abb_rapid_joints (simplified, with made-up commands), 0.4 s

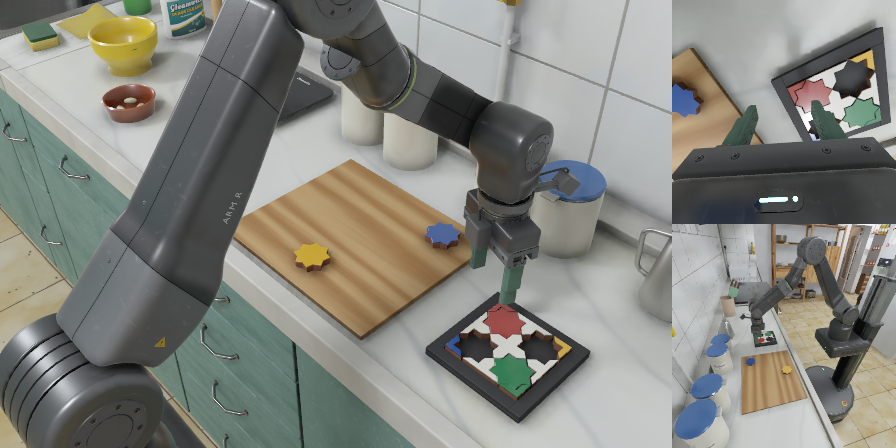R joints -1 49 78 0 52 21, 611 -52 69, 0 0 -100, -33 -95 0, 68. Torso joints 481. Base. Camera -22 -480 773, 49 60 -63, 76 -65 -2
MoveAbsJ [-1.5,49.1,78.4,-0.1,52.4,20.6], v10, fine, tool0;
g_MoveTo 67.7;
Set_torso [480.7];
Set_base [0.0,0.0,0.0];

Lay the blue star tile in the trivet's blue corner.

MoveAbsJ [-9.3,51.8,71.9,-0.1,56.1,23.9], v300, fine, tool0;
Set_base [-0.1,-0.1,0.0];
